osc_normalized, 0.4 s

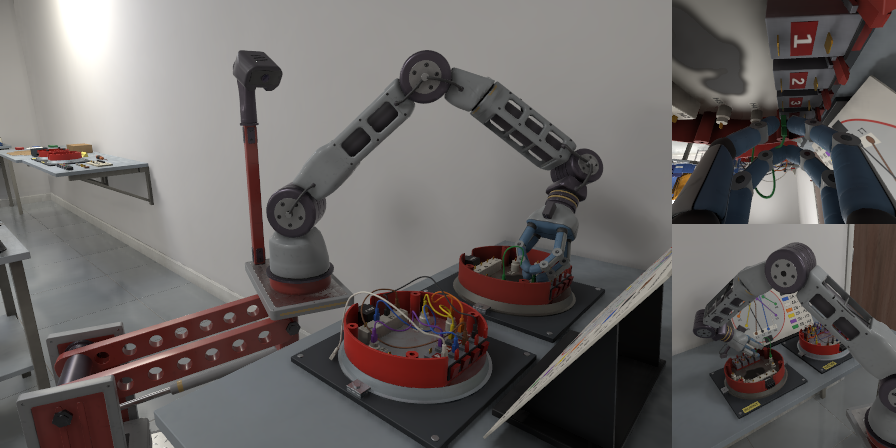R 678 -410 77, -64 -27 -72, 37 -93 1, 7, tips 19 -12 147, 18 11 144, -18 7 145, -18 -2 145. Base. Camera 22 -1037 414, 34 90 -27, 93 -36 -2

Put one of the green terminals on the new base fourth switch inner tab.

[0.000, 0.000, 0.000, 0.000, 0.000, 0.000, 1.00, -0.006, 0.016, -0.002, 0.000, -0.096, -0.012, 0.000, 0.000, 0.000, 0.000, 0.000, 0.000, 0.000, 0.000, 0.000]
